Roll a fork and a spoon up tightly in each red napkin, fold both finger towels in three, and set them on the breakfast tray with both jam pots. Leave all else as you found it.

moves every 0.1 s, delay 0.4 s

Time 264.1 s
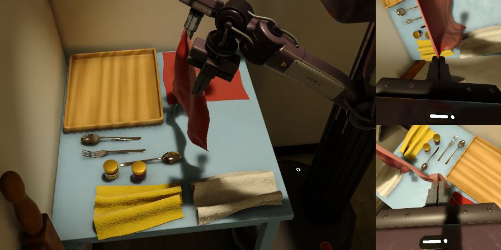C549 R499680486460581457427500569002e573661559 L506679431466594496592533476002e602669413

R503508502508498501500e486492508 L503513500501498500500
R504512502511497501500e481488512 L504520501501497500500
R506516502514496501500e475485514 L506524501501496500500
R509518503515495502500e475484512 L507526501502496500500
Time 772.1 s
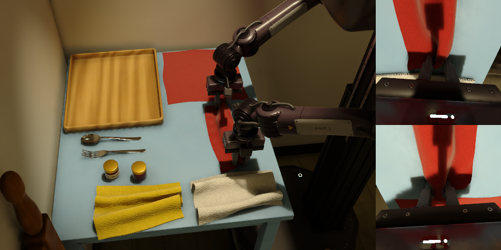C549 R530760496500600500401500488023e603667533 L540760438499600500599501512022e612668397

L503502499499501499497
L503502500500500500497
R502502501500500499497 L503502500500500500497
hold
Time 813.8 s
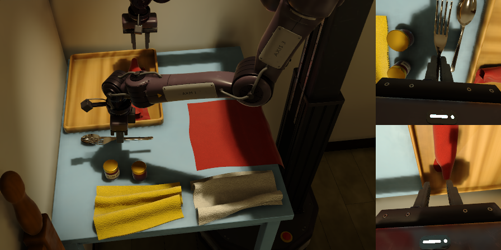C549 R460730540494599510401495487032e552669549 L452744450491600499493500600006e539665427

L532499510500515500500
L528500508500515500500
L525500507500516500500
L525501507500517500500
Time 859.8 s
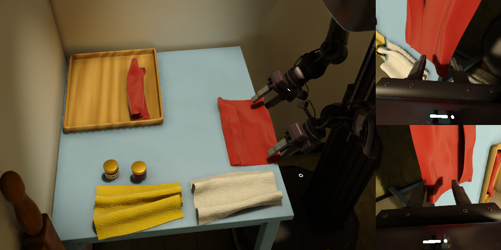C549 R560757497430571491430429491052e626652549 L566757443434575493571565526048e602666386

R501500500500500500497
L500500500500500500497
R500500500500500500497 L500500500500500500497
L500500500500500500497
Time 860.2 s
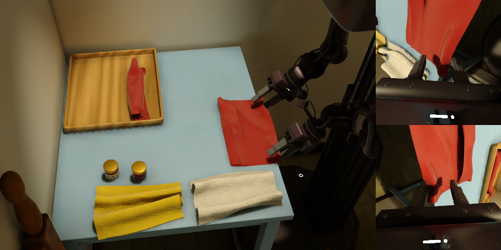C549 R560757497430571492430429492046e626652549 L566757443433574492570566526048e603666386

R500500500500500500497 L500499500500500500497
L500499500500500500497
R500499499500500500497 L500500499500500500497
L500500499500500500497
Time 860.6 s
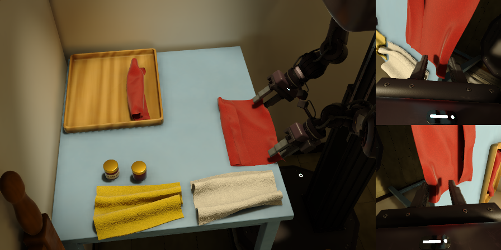C549 R560757497430571491430429492040e626652549 L566758443434574492571566526042e603666386

R501500500500500500497 L500500500500500500497
L500500500500500500497
R500500500500500500497 L501500500500500500497
L501500500500500500497
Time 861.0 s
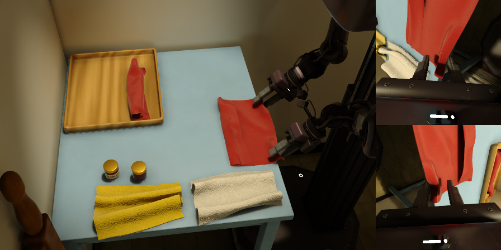C549 R560757497430571491430429492034e626652549 L566757443434574492571566526036e603666386

R500499500500500500497 L500500500500500500497
L500500500500500500497
R500500500500500500497 L500499500500500500497
L500499500500500500497
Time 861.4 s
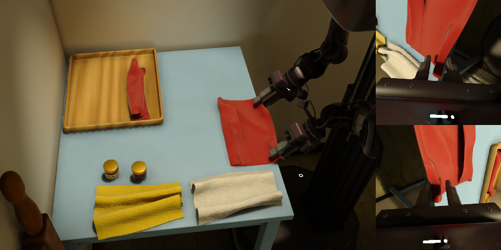C549 R560757497430571491430429492028e626652549 L566757443434574492571566526030e603666386

R500500500500500500497 L500500499500500500497
L500500499500500500497
R501500500500500500497 L500500500500500500497
L500500500500500500497
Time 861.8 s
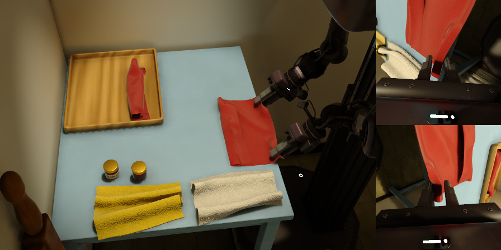C549 R560757497430571491430429492022e626652550 L566757443434574492571566526024e603666386

R500500499500500500497 L500500500500500500497
L501500500500500500497
R500499500500500500497 L500500500500500500497
L500499500500500500497
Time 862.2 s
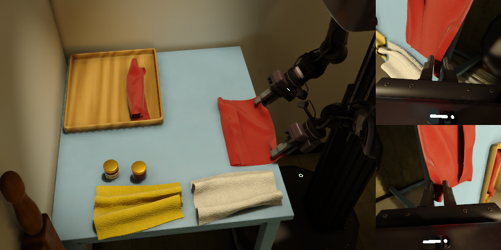C549 R560757497430571491430429492016e626652550 L566757443434575492571566526018e603666386

R501500500500500500497 L500499500500500500497
hold
R500500500500500500497 L500500499500500500497
hold
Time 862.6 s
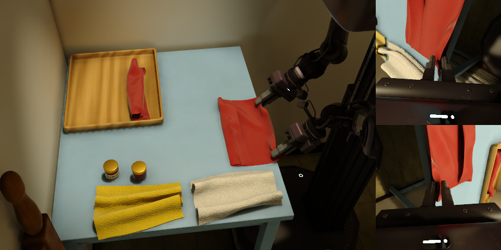C549 R560757497430571491430429492010e626652549 L566758443434575492571566526012e603666386

L500500500500500500497
hold
hold
R500499500500500500506 L500499500500500500506
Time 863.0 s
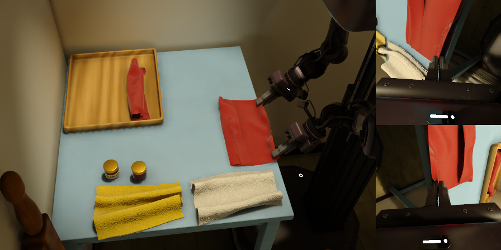C549 R560757497430571491430429492003e626652549 L566757443434575492571566526002e603666386

R499495500501500498500 L499494500
R498490500501500495500 L498489499500500498500
R495484499501500492500 L495485499501500495500
R493481499501500489500 L492481499501500493500
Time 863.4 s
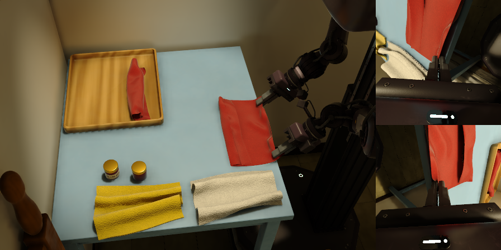C549 R560757497430571491430429492002e626652550 L566757443434575492571566526002e603666386

R490480499502500487500 L490480499500501489500
R488481499502500485500 L489481499500503485500
R486482498502500484500 L487482499500504484500
R485483499501500485500 L485484500500504484500
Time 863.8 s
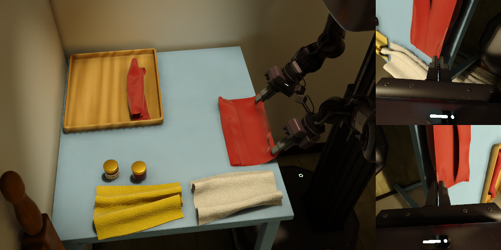C549 R559752497437577492423436491002e626650553 L565752443438578493574562526002e601665382

R485485498501500485500 L484485500500504484500
R484487499502500486500 L484486499501504485500
R483490499502500486500 L483490499501505487500e531501502
R483493498501500487500 L483493499501505487500e533509518
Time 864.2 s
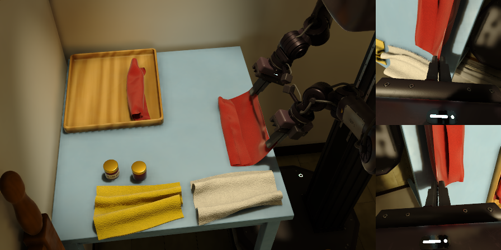C549 R553744496456590495411455490002e624649558 L559744443456589495587544523002e597660372

R482495498501500487500 L481494498501504487500
R480497499502500486500 L479496496500503486500
R478498499502500486500 L478499496501503486500
R478499499502500487500 L477500496501502487500
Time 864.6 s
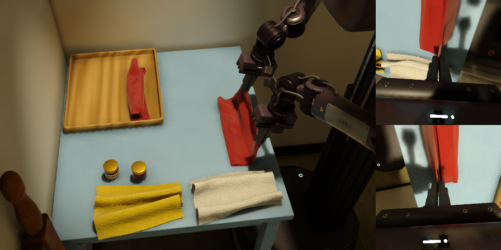C549 R546739496473596497404473489002e620652556 L552739442473596497595527518002e605657368

R478502498501500487500 L478502496501501488500
R478506498501500488500 L478506497501500489500
R480509497502500489500 L479509498501500489500
R482511498502500490500 L481511498501500490500
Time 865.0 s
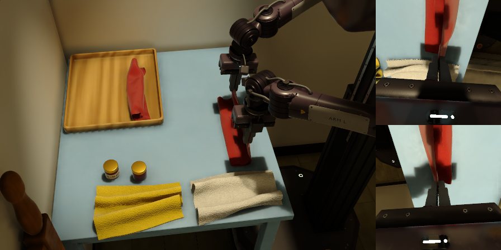C549 R537738495494600499401494489002e617661538 L543738441494600500599506513002e617665390

R483514499501500491500 L483514499501500491500
R485517499501500492500 L485517499501500491500
R487519498501500492500 L487519499501500492500
R489520499501500492500 L489519499501500493500
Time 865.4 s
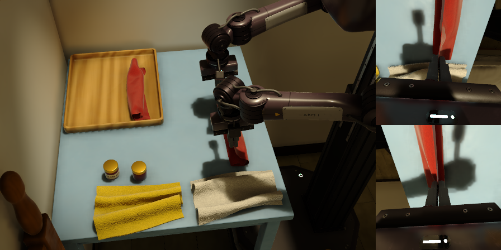C549 R528741494512599501401512489002e604668523 L534741440512599502599487512002e609669409

R491517499501500493500 L491517499500500494500
R494513499501500495500 L493513499500500495500
R497508500 L497508499500500497500
R500503500
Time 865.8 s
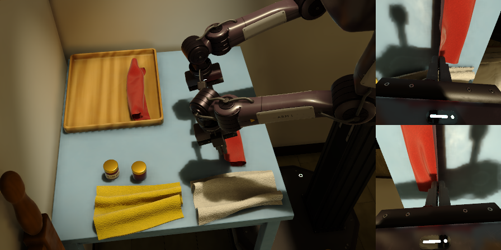C549 R520749494528596503405528489002e589669517 L526749440528596504595472511002e594669415

L502500500
R502499500500500500500
hold
hold
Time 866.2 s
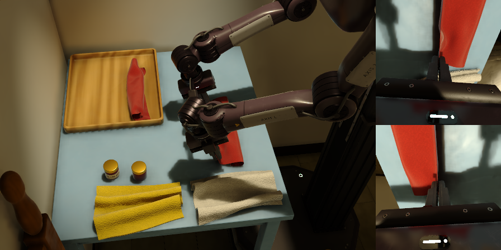C549 R517755493534594504407534489002e579669514 L523755439534594504593465511002e583667416

hold
L500499499
hold
hold
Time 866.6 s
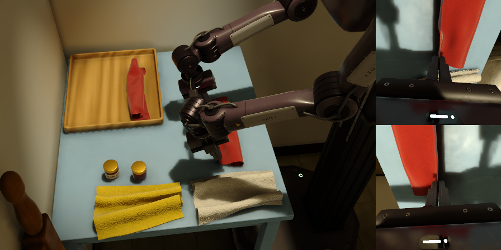C549 R517755493534594504407534489002e579669514 L523755439534594504593466511002e583667416

hold
R500501500500500499500 L501501499
R499502500500500498500 L500502499501500499500
R498504500500500497500 L499504500
R497504499501500496500 L499504500
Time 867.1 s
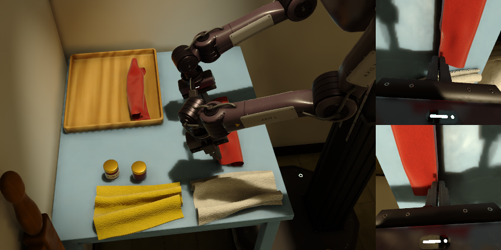C549 R517755493534594504407534489002e579669514 L523755439534594504593466511002e583667416

R497504499501500497500 L500504500
R498502499500500498500 L500503500500500499500
hold
L500499500
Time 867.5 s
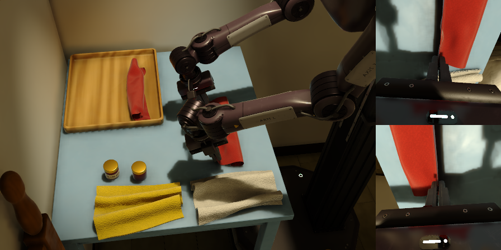C549 R516756493537593504408537489002e576668514 L523756439535594505593465511002e581666416

hold
hold
hold
hold
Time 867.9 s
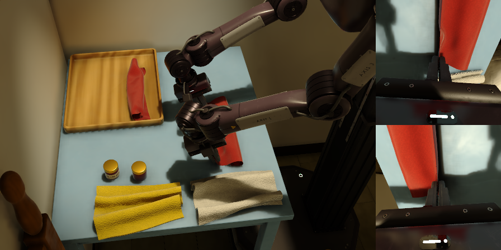C549 R515757493540591504409540489002e572667513 L522757439536593505593464511002e579666416

R501500501 L502499500
R502500501
R502499500
hold
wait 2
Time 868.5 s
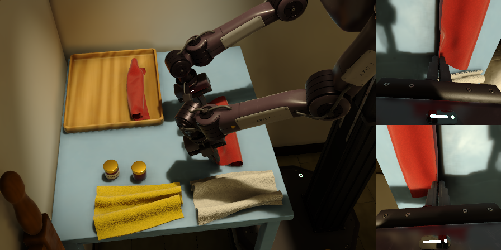C549 R515757493540592504409540489002e572667513 L522757439536593505593464511002e579666416

R501499500500500500516 L501500500500500500516
hold
L501499500
hold
hold
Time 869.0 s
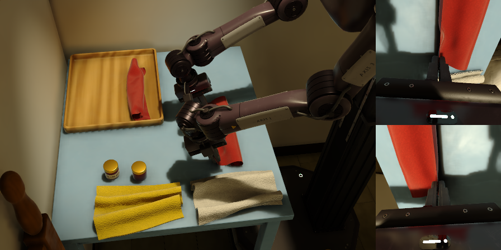C549 R516757493540592504409540489002e572667513 L522757439536593505593464511002e580666416

hold
hold
hold
R491499499 L491499499
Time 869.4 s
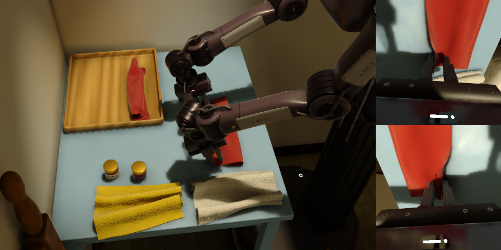C549 R516757493540591504409540489018e572667513 L522757439536593505593464511018e579666416

R481499498 L481499497500500501500
R474498498500500502500 L475498496
R475495499500500504512 L475496496500500502512
R482485501499500508500 L482486497499500507500
R491476502498500512526 L492475497498500512524
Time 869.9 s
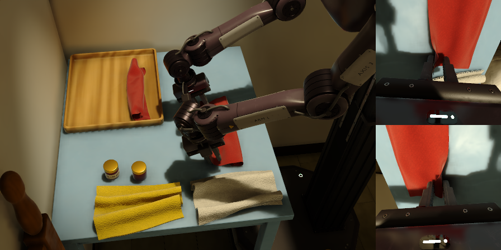C549 R513757493540592504409540489018e570667512 L520757439536593505593464511018e578665416

R505472504499500513500 L505471498498500513500
R515472505499500512532 L515472499499500511533
R522477506499500511500 L523477501499500509500
R527482506499500509511 L528482502499500508511
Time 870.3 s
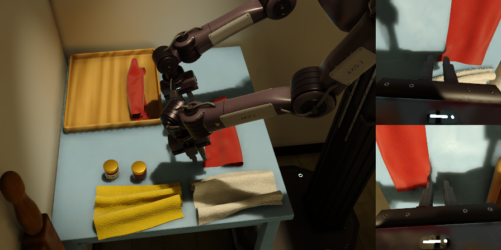C549 R502753493532595503406532489019e565665512 L509754437529596504595470511018e571663415

R530489506499500508500 L531489502499500507500
R530496505499499507505 L531496502499500507504
R530501504499499507500 L532501503499500506500
R529504504499500506500 L531503503500500505500
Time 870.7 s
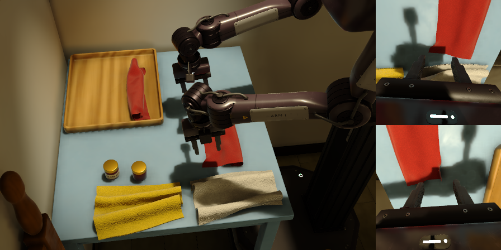C549 R510742495515599502402515489064e584669517 L517742437513599502598487512059e590668412

R525506503499500504500 L525505503500500503500
R519506502500500503500 L518506502500500502500
R510503502 L510504501
R503501500500500500503
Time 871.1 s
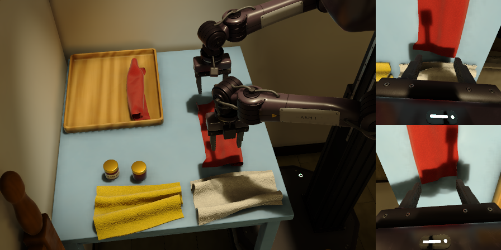C549 R522741497504600500401503488070e602668525 L530741439503600500599497512063e607669404

R501500500
hold
hold
hold
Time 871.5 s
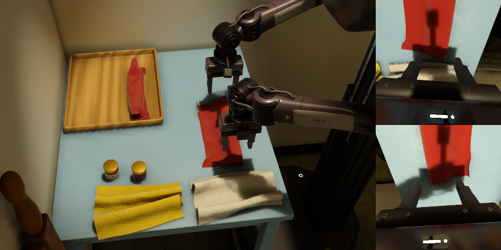C549 R529743498500600500401500488070e610665530 L536743439500600500599500512063e612668398

L501499500
hold
hold
R500506500500500500497 L501507500
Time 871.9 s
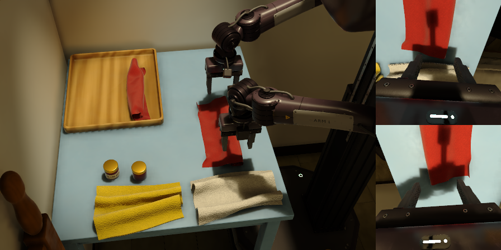C549 R529743498500600500401500488073e610665530 L536743439500600501599499512063e613668398

R501514500e497501496 L501514500500500500497
R501520500 L501520500
R500522500 L501523500
R500521500 L501522500
R501519500 L501519500500500501500
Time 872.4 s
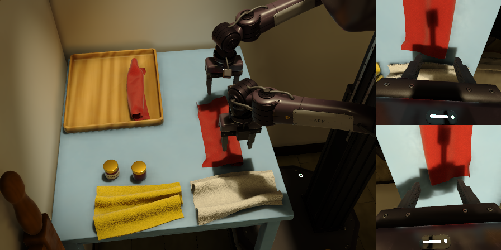C549 R529744498500600500401500488073e610666530 L536744440501600501599499512063e612668398

R501516500 L501515500
R501513500 L501513500
R502509500 L501509501
R501505500 L501505501
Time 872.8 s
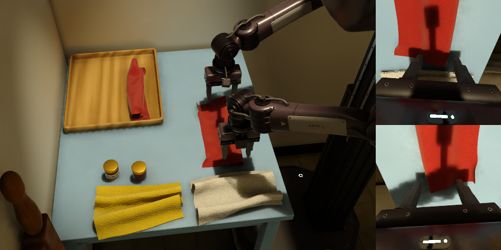C549 R528753498501600500401501488070e607666529 L536754440501600500599499512060e608668396

R500502500 L501502500
R501501500
hold
hold
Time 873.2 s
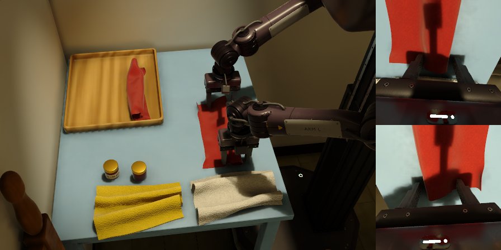C549 R529760498501600500401501488070e605667528 L536760440500600500599500512060e606668395

R501501500500500500497 L501501500500500499497
hold
hold
hold
R501501500500500499497 L502501500500500500497
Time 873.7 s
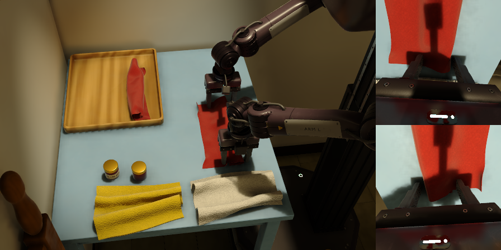C549 R529760498500600500401500488070e605667528 L536760440500600500599500512060e605668395

R502501500500500499497
R502501501500500499497 L502501499500500499497
R503501501500500499497
R503501501500500499497 L502501500500500499497
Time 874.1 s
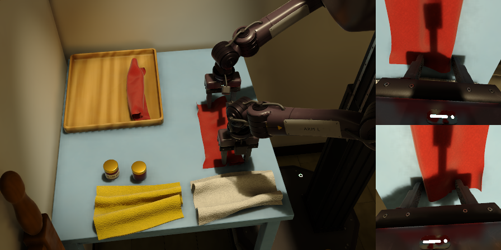C549 R528760498499600500401499488066e605667529 L536760440500600500599500512054e605668396

R502501500500500499497
R502501500
hold
R502501500500500500497 L502501499500500500497
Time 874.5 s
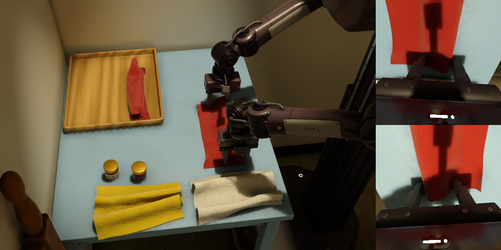C549 R528760498500600500401499488061e605667528 L536760440500600501599500512051e605668395

hold
R503501501500500499497 L503501500500500499497
hold
R502501500500500499497 L502501500500500499497
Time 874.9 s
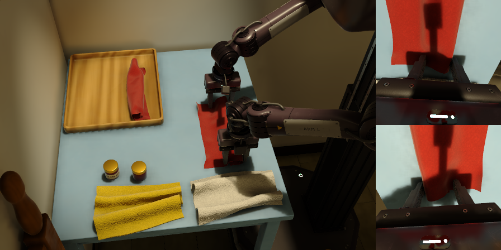C549 R528760498500600500401499488056e605667528 L536760440500600500599500512046e605668396

hold
R502501500500500499497
hold
R502501500500500500497 L502501499
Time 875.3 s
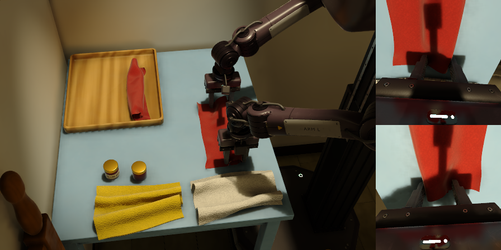C549 R528760498499600499401499489053e605667528 L536760440500600501599500512043e605668395

hold
hold
R503501501500500499497 L502501499500500500497
hold
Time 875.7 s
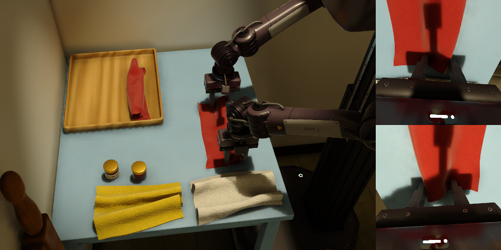C549 R528760498500600499401500489044e605667528 L536760440500600501599500512040e605668396

R502501500500500499497
R502501500
R502501500501499499497 L502501500500500499497
hold
